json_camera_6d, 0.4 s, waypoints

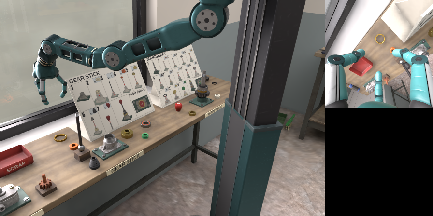R -472 -47 1195, -2 89 46, 86 25 -44, 75, tips 0 -46 152, 40 23 152, -40 23 152. Base. Camera 739, 2 -89 -46
{"arm": {"position": [-0.472, -0.047, 1.195], "rotation": [0.507, -0.392, 0.768, 0.862, 0.246, -0.443], "gripper": 0.075, "thumb": [0.000, -0.046, 0.152], "index": [0.040, 0.023, 0.152], "middle": [-0.040, 0.023, 0.152]}, "base": [0.000, 0.000, 0.000]}

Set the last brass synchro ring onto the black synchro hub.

{"arm": {"position": [-0.474, 0.045, 1.243], "rotation": [0.507, -0.392, 0.768, 0.862, 0.247, -0.443], "gripper": 0.076, "thumb": [0.000, -0.046, 0.152], "index": [0.040, 0.024, 0.152], "middle": [-0.040, 0.023, 0.152]}, "base": [0.000, 0.000, 0.000]}
